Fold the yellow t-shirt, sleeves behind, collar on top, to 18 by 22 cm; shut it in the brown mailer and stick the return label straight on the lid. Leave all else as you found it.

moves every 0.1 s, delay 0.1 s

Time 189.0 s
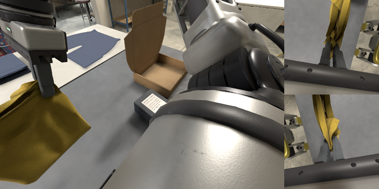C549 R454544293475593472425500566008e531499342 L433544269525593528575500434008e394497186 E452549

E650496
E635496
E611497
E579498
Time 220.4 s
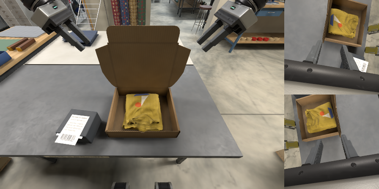C548 R552545349443582500501500600044e608511282 L450545350556583500499500400045e394509283 E500548

R499500512 L501499512
R500500504 L500500504
hold
hold
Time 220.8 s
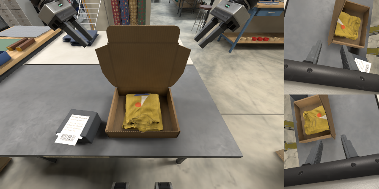C548 R551545355442582499501501600044e603511287 L450545356557582499499499400045e398509288 E500548

R495506500500500500496 L504506500500500500495
R491511500500500500491 L509512499500500500490
R489514500 L511514499
R489514500501500500494 L511514499500499500495
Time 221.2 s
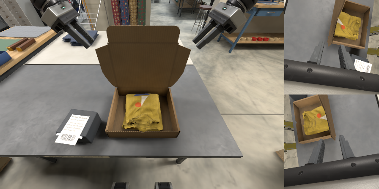C548 R549547355442582500501501600035e603512287 L452547356557582499499499400035e398510288 E500548

R489514499 L511514499501500500500
R489514500500500500496 L510514498501500500495
R489514500500500500500 L510514498
R489513500 L510513499e501501501
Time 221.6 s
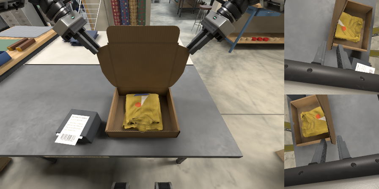C548 R545553355443582500501500600025e603514288 L457553355557582500499500400025e398512289 E500548

R494508500 L507508499
R498503500
hold
hold
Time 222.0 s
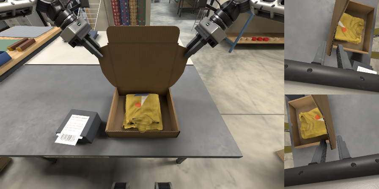C548 R542557355443582500501500600025e602515289 L459557355557582500500500400025e398513289 E500548

R500500500500500500497 L500500500500500500497
hold
R500500500500500500497 L500500500500500500497
R500500500500500500497 L500500500500500500497
R500500500500500500497 L500500500500500500497
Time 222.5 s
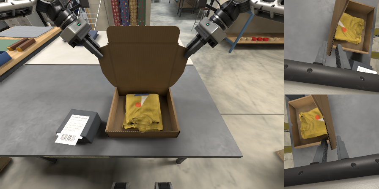C548 R542557355443582500500500600021e602515289 L459557355557582500500500400021e398513289 E500548

R500500500500500500497 L500500500500500500497
R500500500500500500497 L500500500500500500497
R500500500500500500496 L500500500500500500496
hold
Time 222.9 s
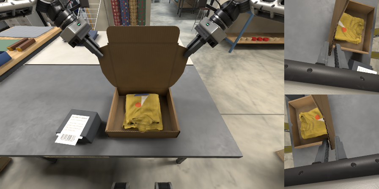C548 R542557355443582500500500600015e602515289 L459557355557582500500500400015e398513289 E500548

R500500500500500500497 L500500500500500500497
hold
R500500500500500500497 L500500500500500500497
hold
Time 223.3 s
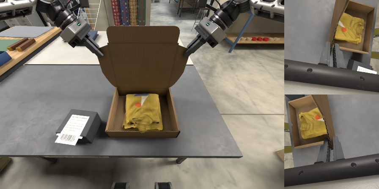C548 R542557355443582500500500600009e602515289 L459557355557582500500500400009e398513289 E500548

R500500500500500500497 L500500500500500500497
hold
hold
R500500500500500500507 L500500500500500500507
hold
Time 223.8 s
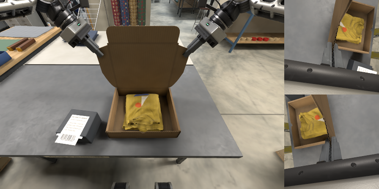C548 R542557355443582500500500600002e602515289 L459557355557582500500500400002e398513289 E500548

hold
hold
hold
R500500498500507500500 L500500498500494500500
R500500496500514500500e512493488 L500500496500487500500
